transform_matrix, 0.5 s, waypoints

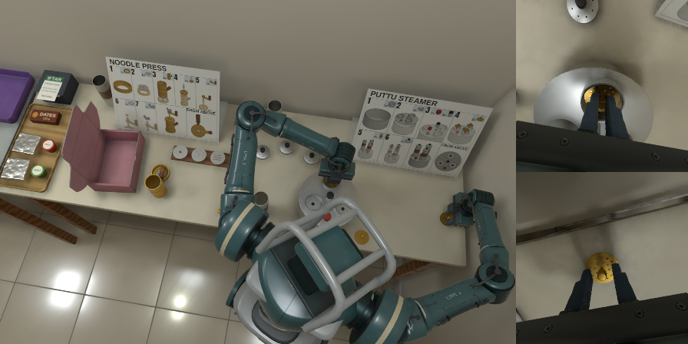R 569 -330 24, 0 1 -100, -91 -42 -1, 30. L 406 94 131, 0 0 -100, 44 -90 0, 11. Base. Camera -135 27 1395, 31 22 -93, 57 -82 0
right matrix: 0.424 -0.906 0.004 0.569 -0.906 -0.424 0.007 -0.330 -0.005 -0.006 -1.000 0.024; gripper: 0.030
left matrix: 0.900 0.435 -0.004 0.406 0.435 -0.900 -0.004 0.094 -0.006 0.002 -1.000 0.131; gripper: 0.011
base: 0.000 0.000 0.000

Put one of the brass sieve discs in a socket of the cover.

right matrix: 0.430 -0.903 0.011 0.569 -0.903 -0.430 0.005 -0.330 0.000 -0.012 -1.000 0.024; gripper: 0.000
left matrix: 0.902 0.431 0.001 0.406 0.431 -0.902 -0.005 0.094 -0.001 0.005 -1.000 0.132; gripper: 0.023
